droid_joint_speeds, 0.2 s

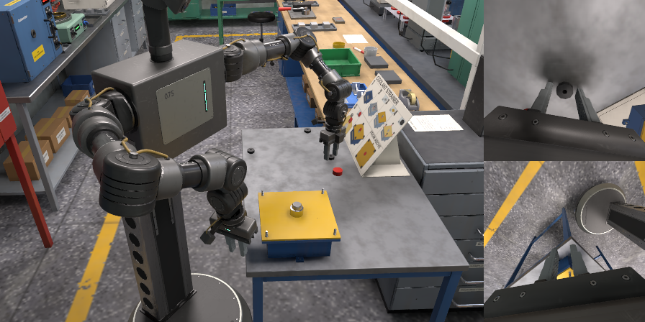R joints 100 29 -113 122 -60 0 81, 431 -153 1017, -2 17 -98, -99 -16 0, 23. L joints 83 85 -122 95 -51 -4 86, 305 623 872, 0 0 -100, 21 98 0, 44. Torso joints 843. Base. Camera 957 -778 1814, -53 66 -54, 79 61 -3

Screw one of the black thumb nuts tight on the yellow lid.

[0.00, 0.01, 0.00, 0.01, 0.00, 0.00, 0.00, 0.79, -0.06, -0.03, -0.02, -0.01, 0.08, -0.01, 0.01, 0.60, 0.000, 0.000, 0.000, 0.00]
